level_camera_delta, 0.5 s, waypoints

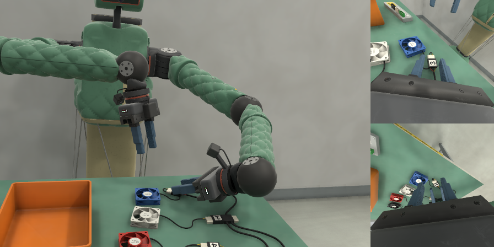R -70 334 839, 26 96 -14, 50 -1 86, 42. L 31 411 780, -77 44 46, 51 -1 86, 36. Camera 442, 3 30 95, 99 -10 0

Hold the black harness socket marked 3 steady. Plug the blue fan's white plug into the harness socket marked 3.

R500500500 L534444481500499500526
